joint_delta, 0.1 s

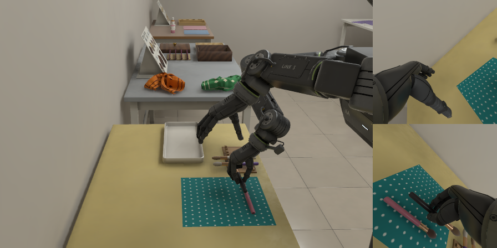R joints 83 25 -109 120 35 -80 102, 442 -17 60, -1 0 -100, 100 7 -1, 8, tips 13 27 104, 20 48 106, 5 48 105, -8 35 50, -18 34 46. L joints 119 42 -110 115 73 -70 77, 526 124 270, 0 0 -100, -100 0 0, 81, tips 13 10 103, 18 -89 104, 3 -89 105, -11 -90 102, -24 -88 86. Torso joints 690. Base. Camera 635 969 663, -3 -92 -39, -100 3 1

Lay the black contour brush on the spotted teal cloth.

R503412439425499510590492t501507499i499497499m500496498r500500500l500500500 L500500500500500500500500 B500500500
